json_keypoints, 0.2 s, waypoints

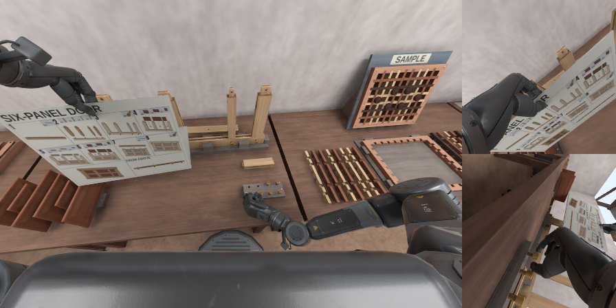R 291 -86 50, 89 9 -44, -10 99 0, 15, tips 15 26 125, 15 68 126, 6 44 74, -10 40 66, -22 40 59. L 394 371 411, 0 0 -100, -100 -2 0, 0, tips 16 -40 125, 22 -54 125, 6 -51 125, -12 -49 121, -28 -51 109. Base. Head 0 55. Camera 62 1 677, 57 0 -82, 0 -100 0
{"right": {"points": [183.2, -96.4, 102.5, 292.3, -103.1, 49.9, 288.8, -68.1, 50.0], "thumb": [14.6, 25.6, 124.6], "index": [15.3, 67.9, 125.9], "middle": [6.3, 43.5, 74.1], "ring": [-9.5, 39.9, 65.5], "little": [-21.6, 39.6, 59.3]}, "left": {"points": [393.9, 371.4, 530.7, 383.5, 370.8, 410.7, 403.5, 371.2, 410.6], "thumb": [16.1, -40.2, 124.8], "index": [22.0, -53.6, 125.1], "middle": [5.9, -51.2, 125.3], "ring": [-12.2, -49.4, 121.1], "little": [-27.6, -51.3, 108.7]}, "base": [0.0, 0.0, 0.000], "head": [-0.001, 0.958]}

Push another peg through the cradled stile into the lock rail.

{"right": {"points": [183.5, -96.5, 103.1, 292.3, -101.0, 50.5, 289.3, -70.3, 50.5], "thumb": [15.6, 29.6, 124.6], "index": [15.3, 62.9, 125.9], "middle": [6.2, 43.5, 74.1], "ring": [-9.5, 39.9, 65.7], "little": [-21.5, 39.6, 59.3]}, "left": {"points": [395.8, 373.0, 531.0, 384.1, 371.2, 411.2, 404.2, 371.5, 410.9], "thumb": [15.8, -65.2, 113.5], "index": [20.0, -39.4, 118.8], "middle": [5.2, -41.1, 119.5], "ring": [-12.1, -46.3, 119.1], "little": [-27.1, -50.5, 108.6]}, "base": [-0.1, -0.4, 0.000]}
